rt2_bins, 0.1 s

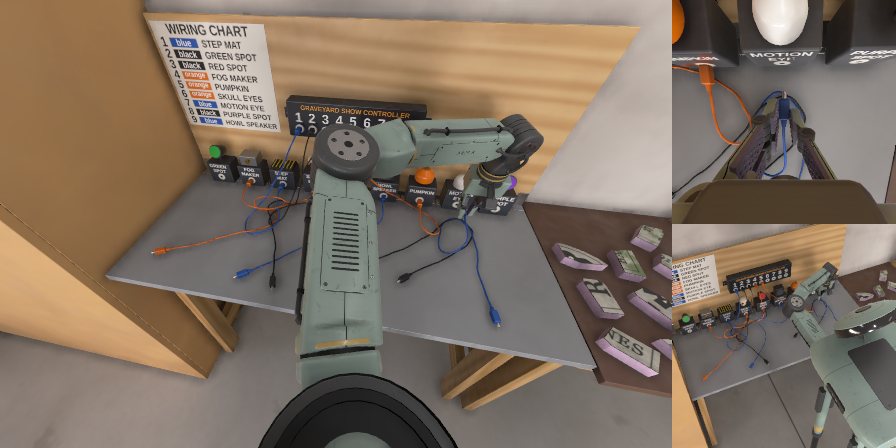R 822 -236 71, 25 -1 -97, -2 -100 0, 13. Base. Head 11 46. Camera 236 15 552, 69 13 -71, 19 -98 0

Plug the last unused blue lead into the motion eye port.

0 133 128 124 128 128 128 254 128 128 128 128 128
